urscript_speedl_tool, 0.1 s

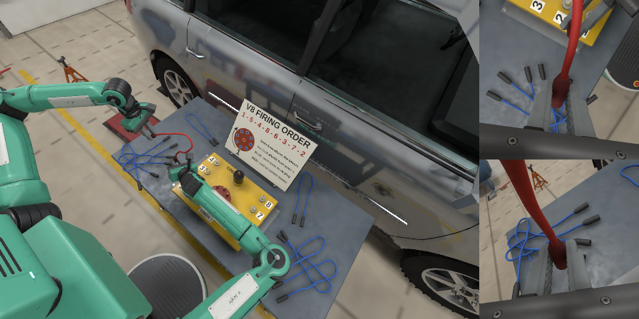R -237 821 493, -53 40 75, 85 24 47, 15. L -312 697 533, 24 97 -6, -38 4 -92, 15. Base. Camera 1023, 5 85 53, 100 -6 0

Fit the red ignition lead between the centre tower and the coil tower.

speedl(in_tool([-0.011, 0.148, -0.136, 0.02, -0.23, -0.27]), a=5) # right
rq_move(255) # right
speedl(in_tool([0.158, 0.057, 0.151, 0.19, 0.46, -0.11]), a=5) # left
rq_move(255) # left
set_base([0.000, 0.000, 0.00])
